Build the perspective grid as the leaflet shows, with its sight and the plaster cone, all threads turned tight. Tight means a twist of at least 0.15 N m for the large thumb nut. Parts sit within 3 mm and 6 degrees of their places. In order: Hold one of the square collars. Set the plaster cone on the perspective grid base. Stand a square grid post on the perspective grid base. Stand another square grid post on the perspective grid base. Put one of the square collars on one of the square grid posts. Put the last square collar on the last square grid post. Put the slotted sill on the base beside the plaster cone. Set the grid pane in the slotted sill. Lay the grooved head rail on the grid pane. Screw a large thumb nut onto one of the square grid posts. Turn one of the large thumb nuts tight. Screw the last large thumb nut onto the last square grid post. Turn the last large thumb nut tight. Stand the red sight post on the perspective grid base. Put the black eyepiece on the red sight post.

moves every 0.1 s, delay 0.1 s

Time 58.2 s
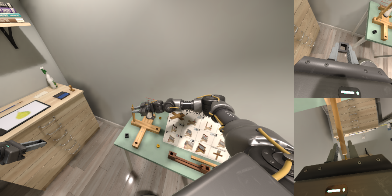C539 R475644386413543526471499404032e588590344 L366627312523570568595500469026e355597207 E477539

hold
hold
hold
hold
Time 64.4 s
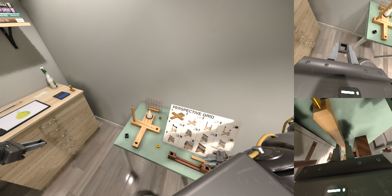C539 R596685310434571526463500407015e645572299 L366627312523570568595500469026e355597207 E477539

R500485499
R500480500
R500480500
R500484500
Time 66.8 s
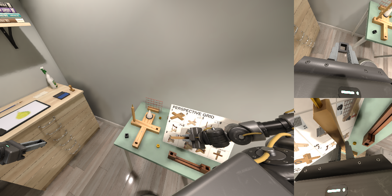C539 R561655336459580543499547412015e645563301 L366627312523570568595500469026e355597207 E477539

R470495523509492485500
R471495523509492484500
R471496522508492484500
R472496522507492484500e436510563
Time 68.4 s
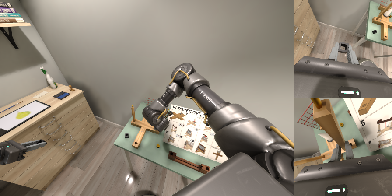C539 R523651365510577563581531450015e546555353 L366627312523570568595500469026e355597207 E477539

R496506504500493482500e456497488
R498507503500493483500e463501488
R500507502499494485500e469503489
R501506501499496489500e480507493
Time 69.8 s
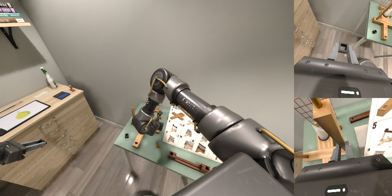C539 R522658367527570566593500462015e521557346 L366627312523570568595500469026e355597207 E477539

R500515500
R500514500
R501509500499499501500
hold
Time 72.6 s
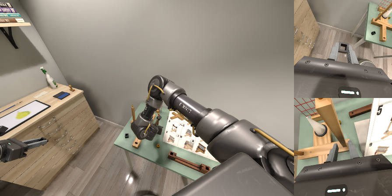C539 R520664363526570566593500463032e517564344 L369624314523570568595500469026e354596210 E477539

R495497489 L546496531500501500500
L547498532500501500500e508503541
L546500532e510502542
L546500532500501500500
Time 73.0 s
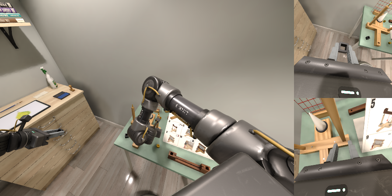C539 R518662358527570566593500463032e512563341 L387622326524570568595500467026e356596225 E477539

L545500531
L546499531e517498543
L545500531e518495542
L545499531500501500500
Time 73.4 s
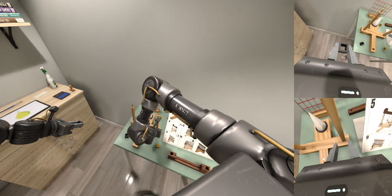C539 R518662358527570566593500463032e512563341 L406622340524570567594499467026e362596243 E477539

L547499531
L546498531
L545498531
L546497531
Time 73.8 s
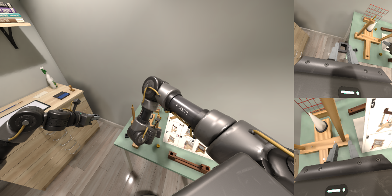C539 R518662358527570566593500463032e512563341 L424622353525570567594499466026e373596261 E477539

L545497530500501500500
L545496531
L546496531
L545496531
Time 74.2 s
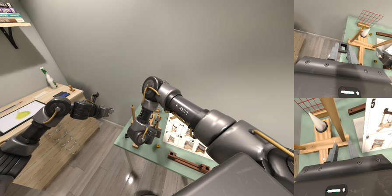C539 R518662358527570566593500463032e512563341 L443621366526570566594499465026e387594277 E477539

L546496531501501500500
L545498530
L541501528e541493521
L535505524e537496516
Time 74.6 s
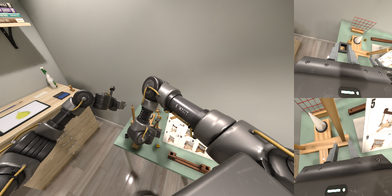C539 R518662358527570566593500463032e512563341 L462620379526570566593499464026e404589289 E477539

L525509518500501500500
L514511510
L505508504
L501503500
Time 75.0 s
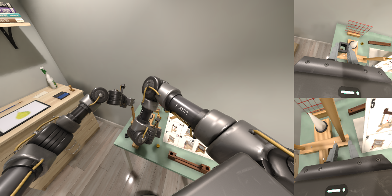C539 R518662357527570566593500463032e512563341 L473623387527570566593500463026e416588294 E477539

hold
hold
hold
L499510501
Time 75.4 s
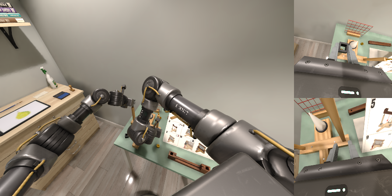C539 R518662358527570566593500463032e512563341 L474624387527570566593499463026e416588294 E477539

L499519501500499500500
L499523500
L500520500
L500521500
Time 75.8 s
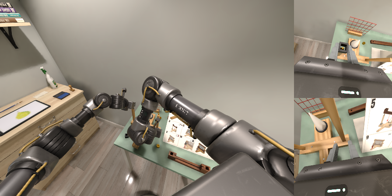C539 R518662358527570566593500463032e512563341 L474631388526570566593499464026e417591293 E477539

L500524500
L500533499
L500541499
L500546500
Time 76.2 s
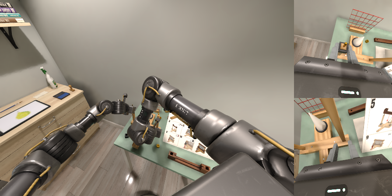C539 R518662358527570566593500463032e512563341 L474643388526570566593499464026e417596291 E477539

L500546500
L500546499
L501546499
L500539499
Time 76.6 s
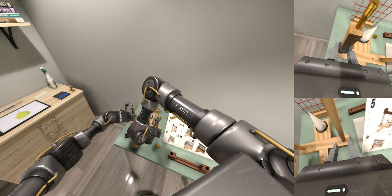C539 R518662358527570566593500463032e512563341 L474663388526570566593499464026e422603288 E477539

L500532499
L500523500
L500515500
L500507499
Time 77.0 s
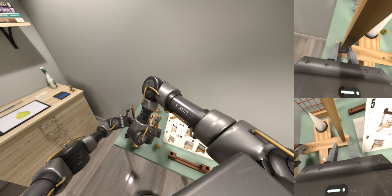C539 R518662358527570566593500463032e512563341 L474675388526570566593499464026e429608287 E477539

hold
hold
hold
L500501500500501500517
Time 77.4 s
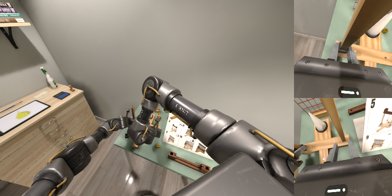C539 R518662358527570566593500463032e512563341 L474676388526570567593499464026e430608287 E477539

hold
L500501500500500500500
hold
L500499500
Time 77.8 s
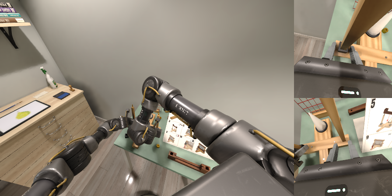C539 R518662358527570566593500463032e512563341 L474677388527570567593499463043e430608287 E477539

hold
hold
hold
R497487499499498502520e500483502 L497491492
R492472498498496505500e500464500 L492482483500501500500
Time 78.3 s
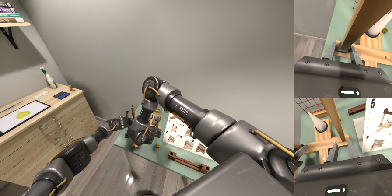C539 R518662358527570566593500463032e512563341 L474676388527570567593499463043e430608287 E477539

R483459495496494508500e507449502 L485473478500504500500e457502487
R475454491494492511500 L481467480499509500500e459494490
R470459489493490511500 L473467495499513500500
R469467489493488509500 L466469511499515500500
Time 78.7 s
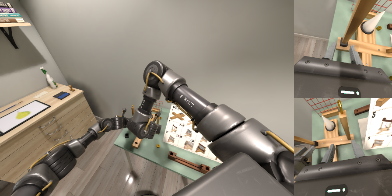C539 R512648356513576564595508471052e515545342 L469667380530570565591499458043e414609283 E477539

R477481493495485502500 L461471519499516500500
R487492497497483495500 L460472519499515500500
R493498498499483492500 L463473516500514500500
R493499497500483491500 L471476511500514499500
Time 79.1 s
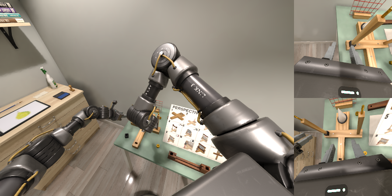C539 R502638352498581559599510490052e522533343 L453654386543571556580499440043e406595288 E477539

R494499497500483491500e505503503 L482483506500511499500
R495500498500483491500e505503503 L492490503501508500500
R495501499500483491500 L498497501
R494501498501482491500
